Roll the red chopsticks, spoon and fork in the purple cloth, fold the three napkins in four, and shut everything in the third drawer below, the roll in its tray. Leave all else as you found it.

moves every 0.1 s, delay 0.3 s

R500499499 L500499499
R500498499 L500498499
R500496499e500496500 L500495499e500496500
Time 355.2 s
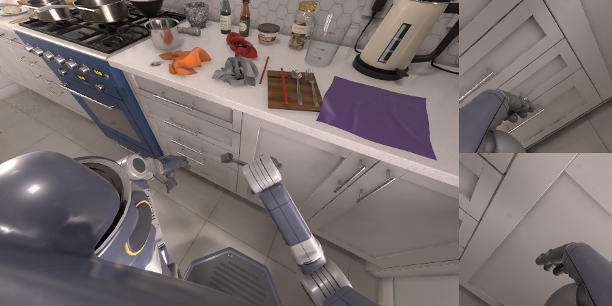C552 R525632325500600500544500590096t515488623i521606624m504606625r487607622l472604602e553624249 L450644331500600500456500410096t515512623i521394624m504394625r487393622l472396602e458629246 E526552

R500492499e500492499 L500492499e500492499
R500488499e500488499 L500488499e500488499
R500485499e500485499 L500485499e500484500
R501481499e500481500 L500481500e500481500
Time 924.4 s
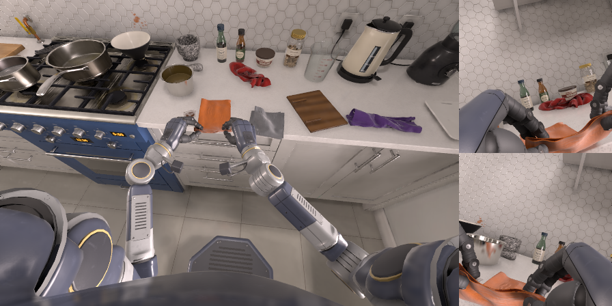C557 R496613346454564561504433574000t515540624i523554625m506555625r490543556l478541551e574625246 L471614347553564555495567426000t516460624i524447626m507447624r490457556l478458551e449627229 E506557

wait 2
R500499499 L500499499
R500496499e500496500 L500496499e499496500
R500491499e500491500 L500491499e499491500
R500486499e500486500 L500486499e500486500
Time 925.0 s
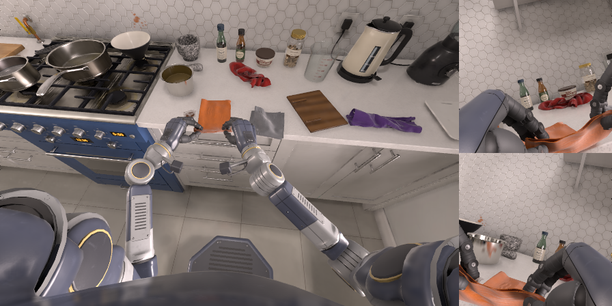C557 R496613346454565561504433574000t515540624i523554625m506555625r490543556l478541551e575625247 L471614347553564555495567426000t515461624i524447626m505448625r490457556l478458551e449627229 E506557

R501482499e500482500 L500482499e500482500
R501478499e500479501 L500478499e500480501
R500474499e501478503 L500474499e500480502
R500473499e501478504 L500473499e500480503
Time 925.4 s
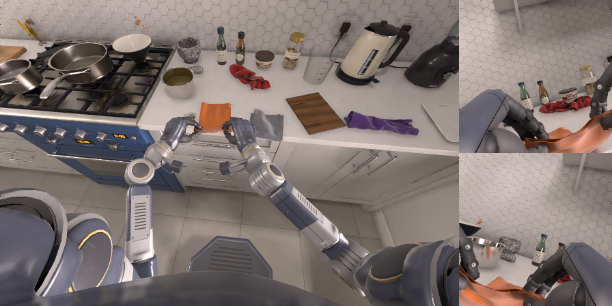C557 R496613346454565561504433574000t515540624i523554625m506555625r490543556l478541551e575626247 L471614347553564555495567426000t515461624i524447626m505448625r490457556l478458551e448628229 E506557

R500477498e501479502 L500476499e500480501
R500479499e500480500 L500479499e500480500
R500479499e500480500 L500480499e500480500
R500480499e500480500 L500481499e500479500
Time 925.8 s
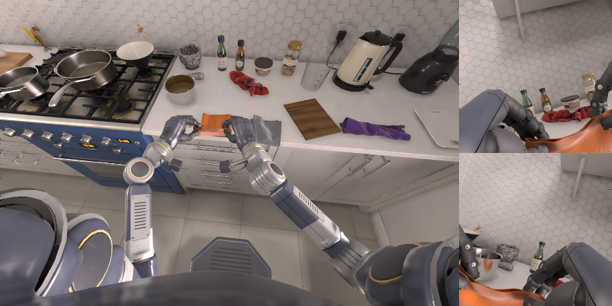C557 R496611346453565561504433574000t515540624i523554625m506555625r490543556l478541551e575626248 L471612347553564555495567426000t515461624i524447626m505448625r490457556l478458551e448628230 E506557

R500480499e500479500 L500480499e500479500
R500478499e500479500 L500478499e500479500
R500477498e500479501 L500477498e500479501
R500479498e500480500 L500479498e500480500
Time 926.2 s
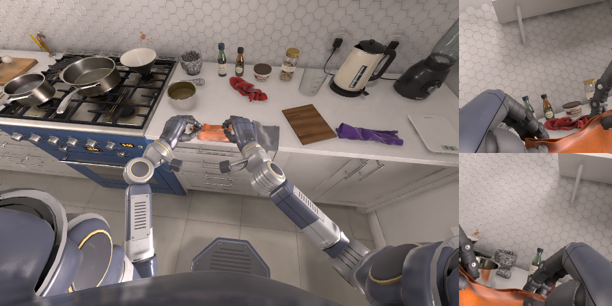C557 R496612346454565561504433574000t515540624i523554625m506555625r490543556l478541551e576626248 L471613347553564555495567426000t515461624i524447626m505448625r490457556l478458551e448628230 E506557

R500481499e500480499 L500481499e500480500
R500480499e500479500 L500480499e500480501
R500478499e500479501 L500478499e500480501
R500479499e500480500 L500479499e500480500
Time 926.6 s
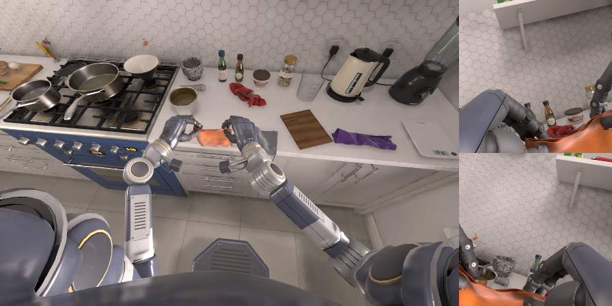C557 R496612345454565561504433574000t515540624i523554625m506555625r490543556l478541551e576625248 L471613347553564555495567426000t515461624i524447626m505448625r490457556l478458551e448627229 E506557

R501480499e500480499 L500480499e500480500
R500481499e500480499 L500481499e500480500
R500479498e500480500 L500479499e500480500
R500479498e500480500 L500479499e500480500
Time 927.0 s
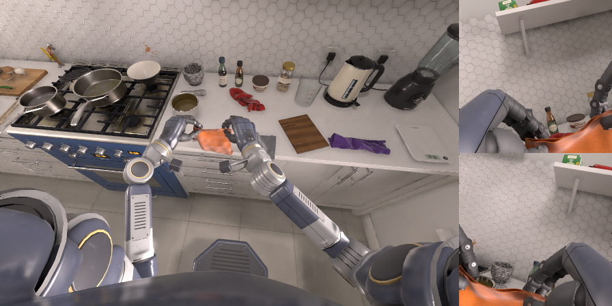C557 R496612346454565561504433574000t515540624i523554625m506555625r490543556l478541551e576626248 L471613347553564555495567426000t515461624i524447626m505448625r490457556l478458551e448628230 E506557

R500479499e500479500 L500479498e500480500
R500479499e500479500 L500479498e500479500
R500480499e500479499 L500480499e500479500
R501483499e499480497 L500483499e500479499
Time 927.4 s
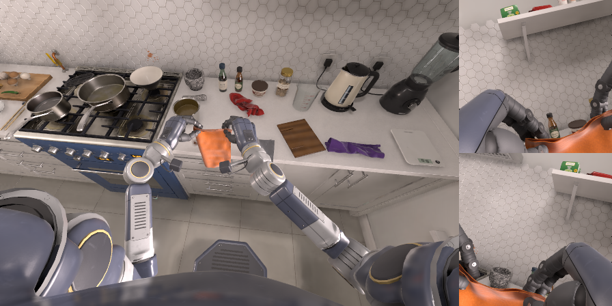C557 R496612345454565561504433574000t515540624i523554625m506555625r490543556l478541551e575626248 L471613347553564555495567426000t515461624i524447626m505448625r490457556l478458551e448628230 E506557

R501488499e499483496 L500487499e500482498
R500492498e499490498 L500492499e500489499
hold
hold
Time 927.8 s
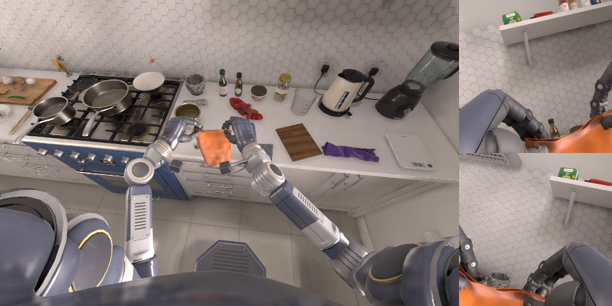C557 R496613346454565561504433574000t515540624i523554625m506555625r490543556l478541551e575626247 L471614347553564555495567426000t516461624i524447626m505448625r490457556l478458551e448628229 E506557

hold
hold
hold
hold
